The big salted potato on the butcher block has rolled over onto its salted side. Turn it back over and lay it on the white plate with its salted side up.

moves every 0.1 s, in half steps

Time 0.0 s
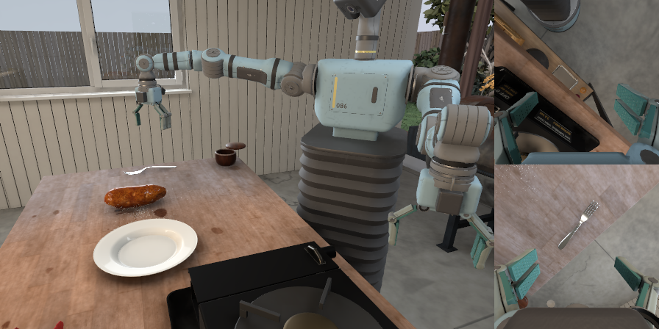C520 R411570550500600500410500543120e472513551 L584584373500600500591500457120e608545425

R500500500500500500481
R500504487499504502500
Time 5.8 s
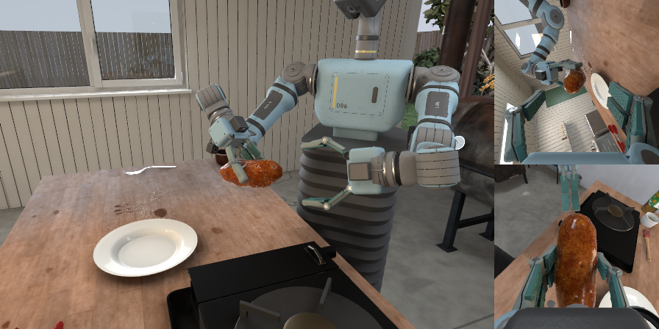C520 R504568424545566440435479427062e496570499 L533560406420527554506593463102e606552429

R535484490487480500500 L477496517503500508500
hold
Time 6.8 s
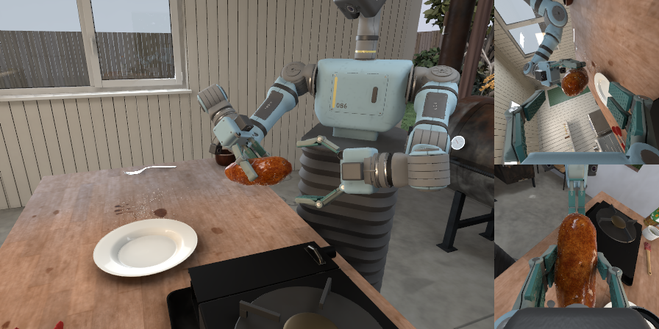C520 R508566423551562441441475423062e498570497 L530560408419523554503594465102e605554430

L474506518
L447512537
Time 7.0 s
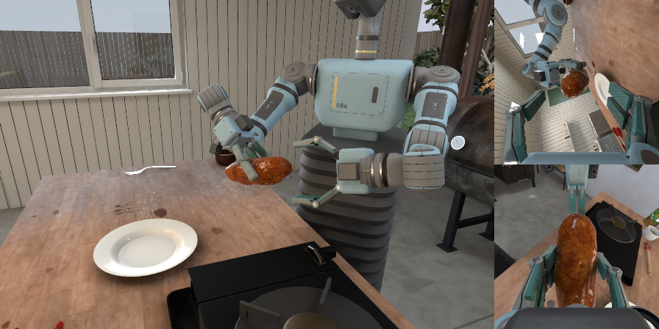C520 R508566422551562441441475423062e498570497 L527561410419523554503594465102e604554431

L430518548
L426518550500500500500
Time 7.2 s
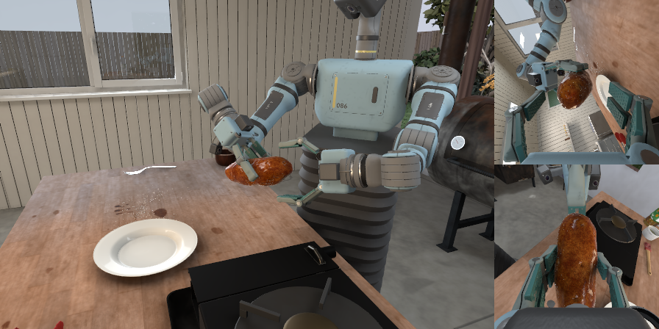C520 R508566422551562441441475423062e498570497 L519563415419523554503594465102e600554434

L437516543
L453510533
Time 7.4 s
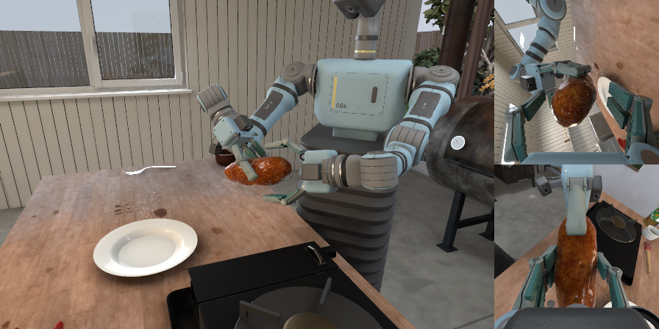C520 R508566423551562441441475423062e498570497 L513564420419523555503594465102e596554436

L473506519
L485504511499500502460
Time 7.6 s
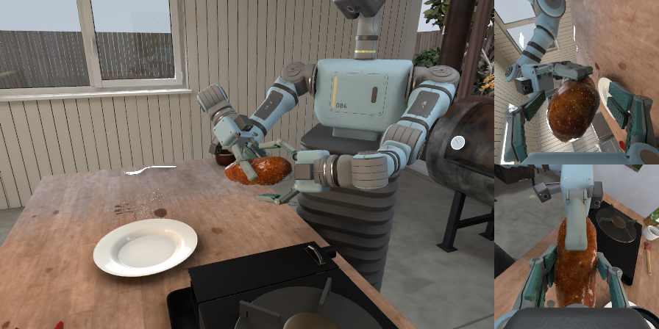C520 R508566423551562441441475423062e498570497 L510565421419523555503594465102e594553437

L492502506499500502460
L495500503500498500460
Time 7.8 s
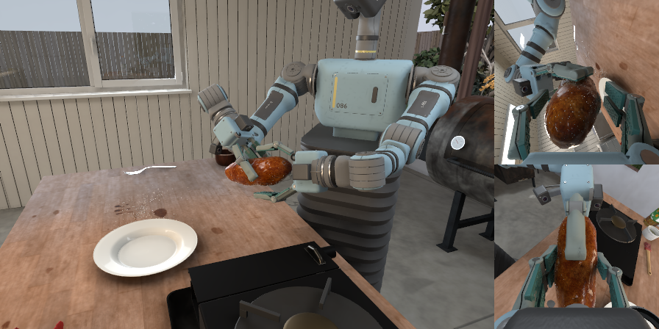C520 R508566423551562441441475423062e498570497 L509565422419522555502594465084e593553438

L499500502500498500462
L502500501500500500500
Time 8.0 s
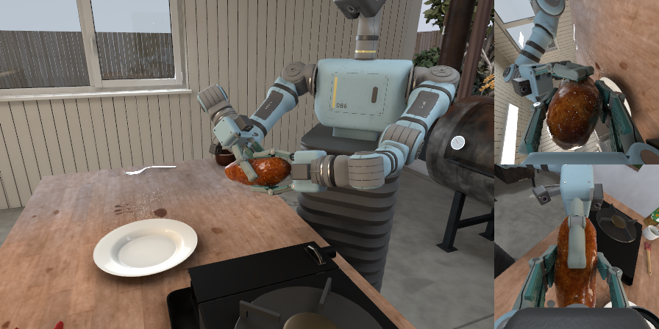C520 R508566423551562441441475423062e498570497 L509565422419522554502594465062e593553438

hold
hold
R502496501
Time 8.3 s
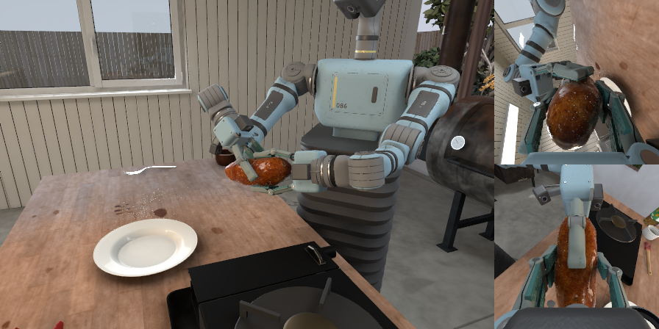C520 R508566423551563441441475423062e498571497 L509565422419522554502594465062e593553438

hold
hold
R502498501500500500540 L502498501504500498500
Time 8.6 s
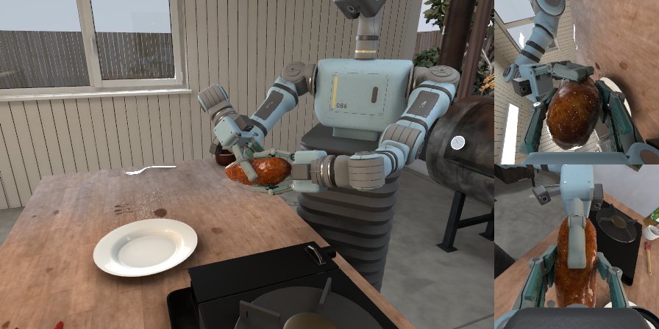C520 R508566422551563441441475423062e498571497 L509565422419522554502594465062e593553438

R502498501500500500540 L502498501511498494500
R502498501500500500540 L500496500524494484500
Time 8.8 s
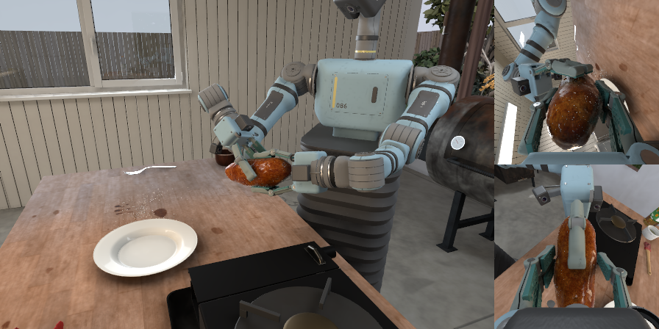C520 R508566422551563441441475423079e498570497 L509565422419522555505595468062e593553438

R502500501500500500540 L500496500539488473500
R500500503500500500522 L502496501562482458500
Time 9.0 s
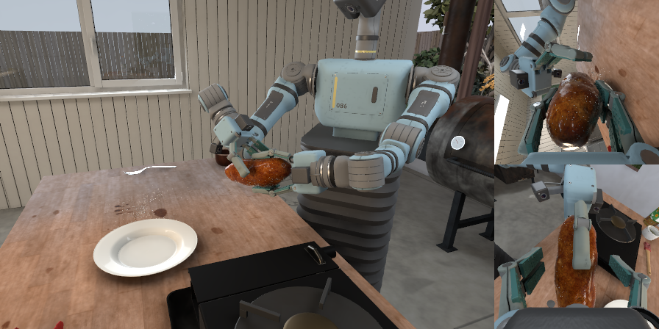C520 R508566422551563441441475423117e498570497 L509565422419523555515597481062e593552438

L502498501581476446500
R502498501498498499500 L502498501593474438500
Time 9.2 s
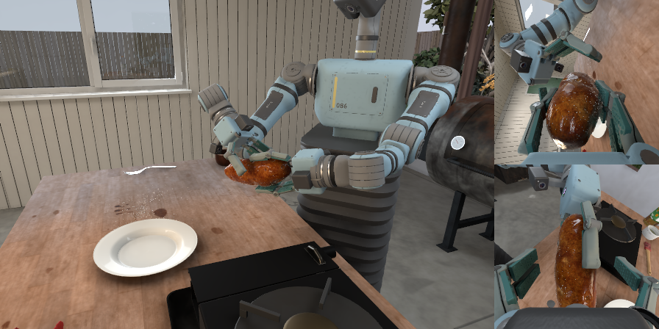C520 R508566423551563441441475423120e498570497 L509565422419523554534594510062e593553438

L502498501595474439500
L502496501595474439500
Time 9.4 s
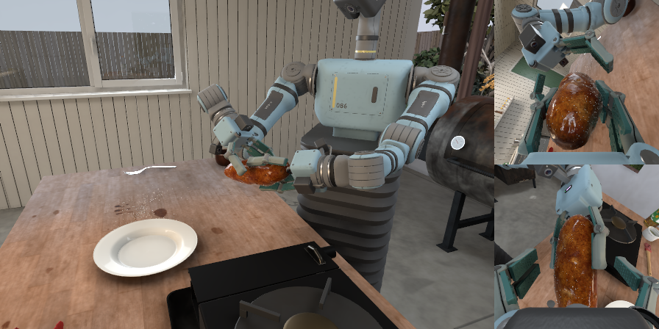C520 R508566423551562441442475423119e498570497 L509565422419523554547581535062e593553438

L502498501596474437500
R500500500498500499500 L502496501594474436500
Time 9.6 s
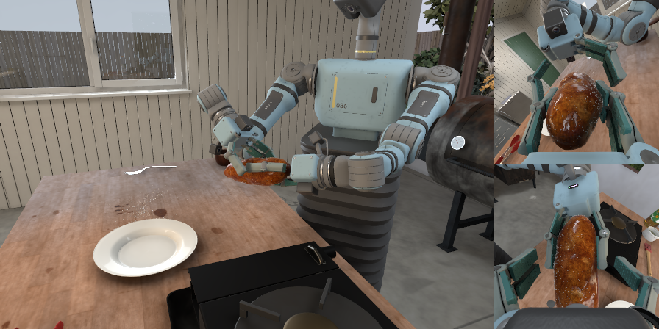C520 R508566423552562441442475423120e498570497 L509565422419523554557553563062e593553438

L502498501594474436500
R500498503498500499500 L502498501594472436500
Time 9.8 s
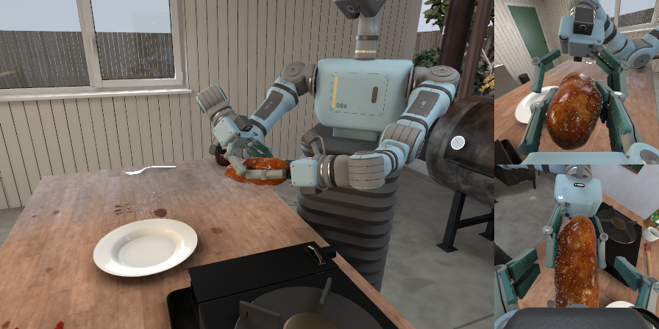C520 R508566422552561440442475423120e498571497 L509565422419523555558516580062e593552438

L502498501596472437500
R502498501 L502496501595474439500
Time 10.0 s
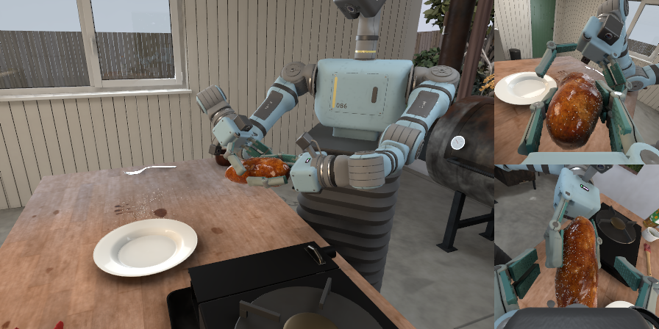C520 R508566423552561440441474423120e498571498 L509565422419523554545466582062e593553438

R503498500498500499500 L502496501592474439500
L500498500569480454500
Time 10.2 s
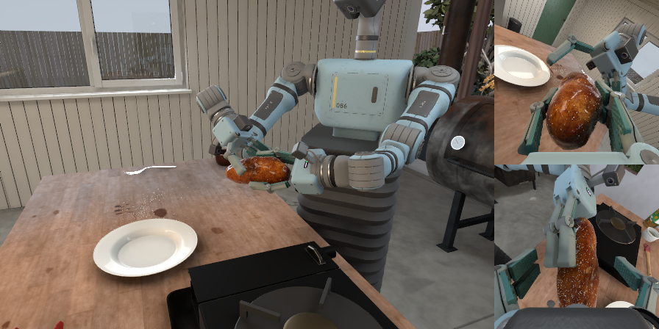C520 R508566423552561440441474423119e498571498 L509565422419523554527432568062e593553438

R502500501500500500460 L502498501547488469500
R500500503500500500460 L502498501528494482500
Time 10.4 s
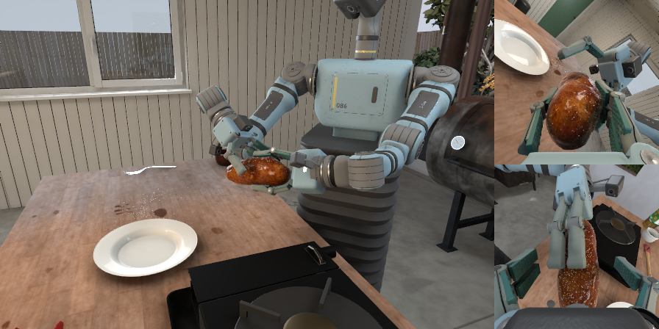C520 R508566422552560440441474423117e498571498 L509565422419522554515418556062e593553438

R502498501500500500460 L502498501515496489500
R502498501500500500460 L502498501505498497500
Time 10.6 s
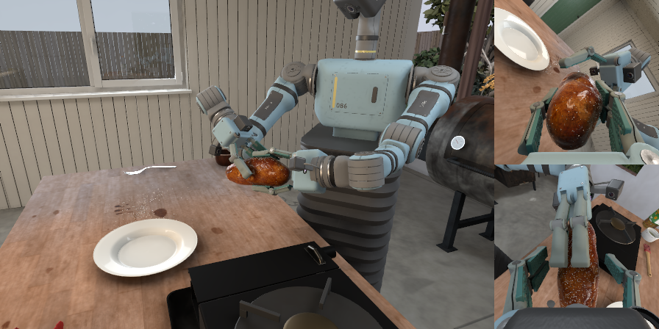C520 R508566423552560440441474423085e498571498 L509565422419523555510414551062e593552438

R502500501500500500469
hold
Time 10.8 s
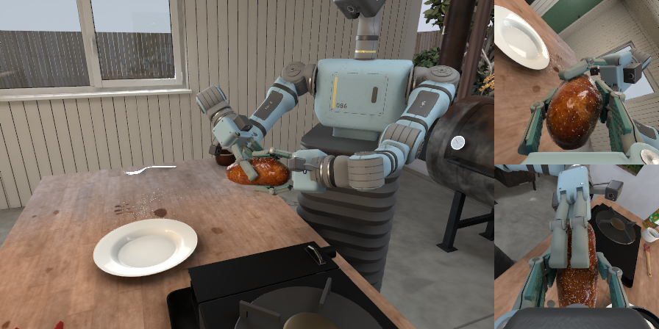C520 R508566423552560440441474423062e498571498 L509566422420523555510414550062e593553438

hold
R500498500500500500500
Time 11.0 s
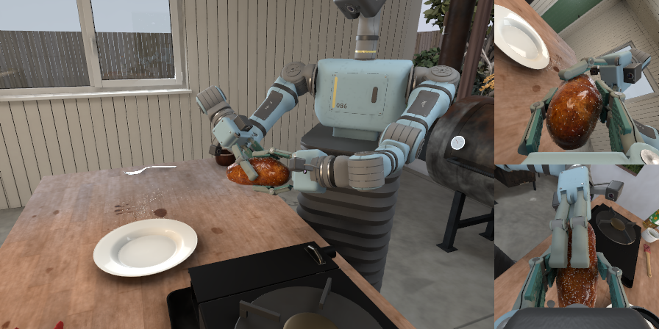C520 R508566423552560440441474423062e498571498 L509566422420523555510414550062e593552438

hold
R502500501 L500496500
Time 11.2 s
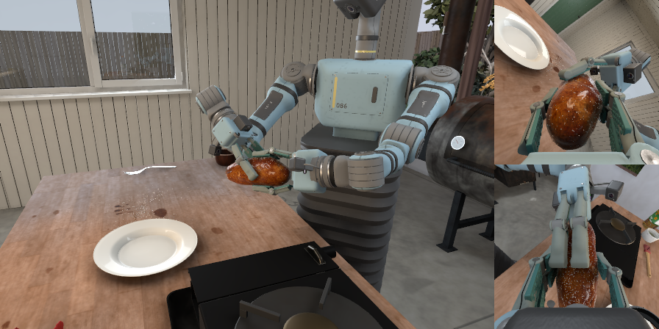C520 R508565422553560440442474423062e498571498 L509565422420523555510414550062e593552438

L500494500
hold
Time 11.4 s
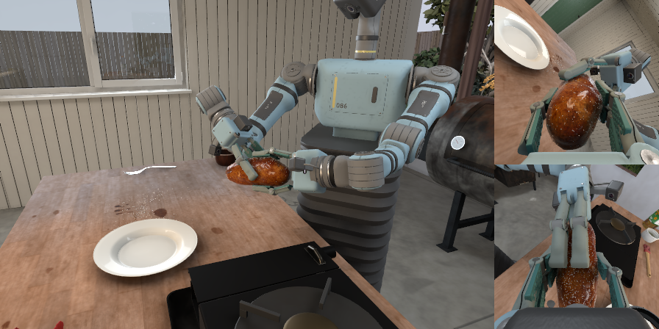C520 R508565422553560440442474423062e497571498 L509565422420523555510414550062e593552438

hold
hold
L503494497502498501540
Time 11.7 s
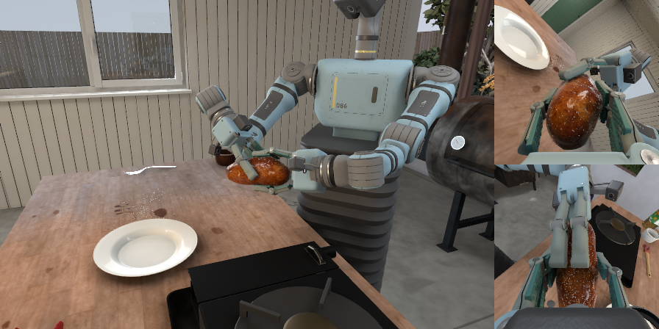C520 R508565422553560440442474423062e497571498 L509565422420523555510414550062e593552438

L504494495
L507494495
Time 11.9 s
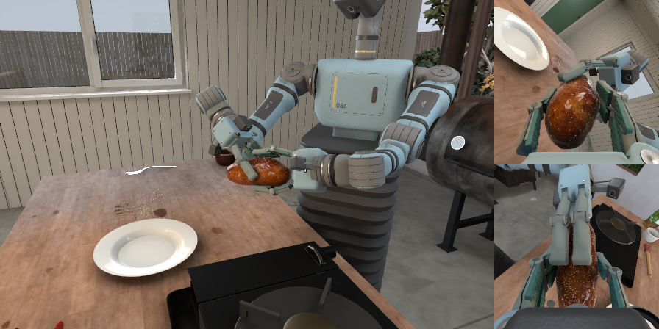C520 R508566423553560440441475423062e498571498 L509564422419522554510414550073e593552438

R495498503 L512498495
R474504509500504500500 L529494485
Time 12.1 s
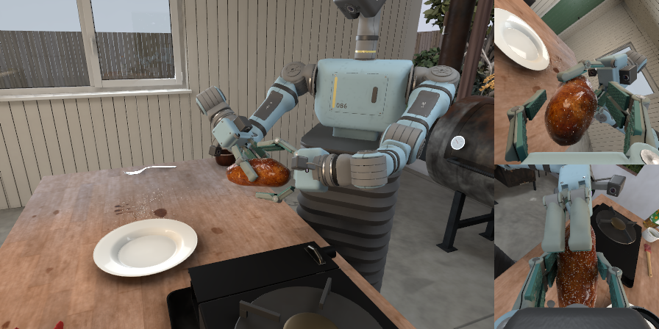C520 R508566423553560440441475423062e497571498 L510564421419522554510414550099e594553437

R449514514504510498500 L548488472
R420526505511524496500 L565482458
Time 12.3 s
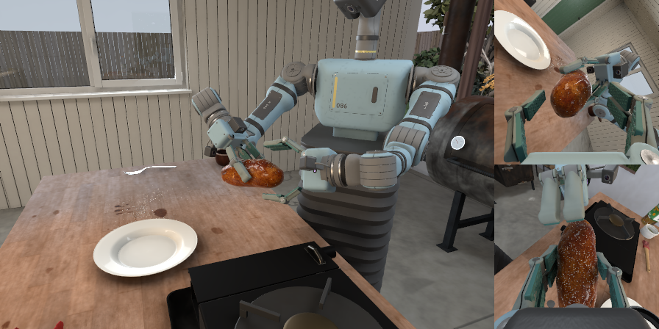C520 R503567424551560439439476424062e495570501 L515563418419522554510414550102e596554436

R400534491515538495500 L573480452
R389540473518550494500 L566480457500502500500
